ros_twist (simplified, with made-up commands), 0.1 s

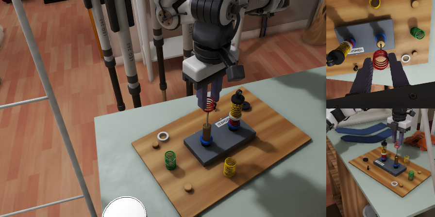R 689 -223 190, 0 0 -100, 2 -100 0, 27. Base. Camera 1026 -535 624, -61 35 -71, 56 83 -8

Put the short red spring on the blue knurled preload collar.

twist: {linear: {x: 0.005, y: -0.002, z: -0.045}, angular: {x: 0.00, y: 0.00, z: 0.00}}
gripper: {position: 0.024}
cmd_vel: {linear: {x: 0.000, y: 0.000}, angular: {z: 0.00}}
